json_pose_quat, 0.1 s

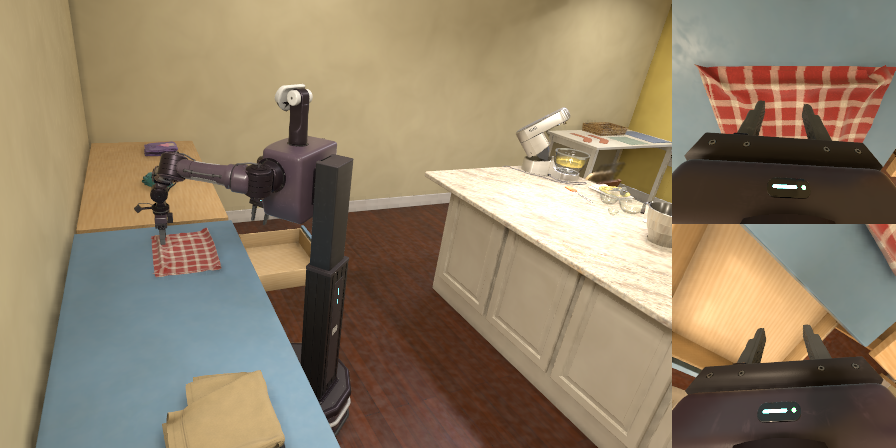R 357 -190 901, 11 11 -99, 99 8 12, 54. L 583 187 891, 0 0 -100, 69 -73 0, 54. Base. Camera -807 1471 1846, 38 -82 -42, -89 -45 8
{"right": {"position": [0.357, -0.190, 0.901], "rotation": [0.005, 0.675, 0.733, 0.079], "gripper": 0.054}, "left": {"position": [0.583, 0.187, 0.891], "rotation": [0.002, -0.929, -0.370, -0.001], "gripper": 0.054}, "base": [0.000, 0.000, 0.000]}

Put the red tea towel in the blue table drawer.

{"right": {"position": [0.376, -0.159, 0.901], "rotation": [0.002, 0.717, 0.694, 0.062]}, "left": {"position": [0.586, 0.186, 0.891], "rotation": [0.002, -0.927, -0.374, 0.000]}, "base": [0.000, 0.000, -0.001]}
